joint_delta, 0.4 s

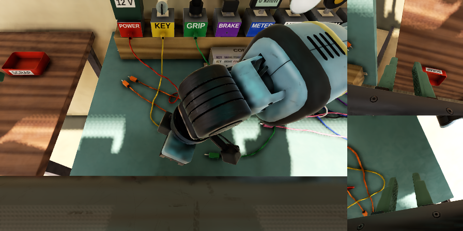R joints 120 21 -93 133 77 -75 42, 325 8 93, 9 27 -96, -94 33 0, 27. L joints 112 83 -65 124 88 -91 40, 440 402 200, 31 -1 -95, 1 100 -1, 27. Torso joints 377. Base. Head 0 60. Camera 191 0 461, 50 0 -87, 0 -100 0

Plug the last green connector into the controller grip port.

R482453478557454519496500 L500500500500500499500500 B500500500
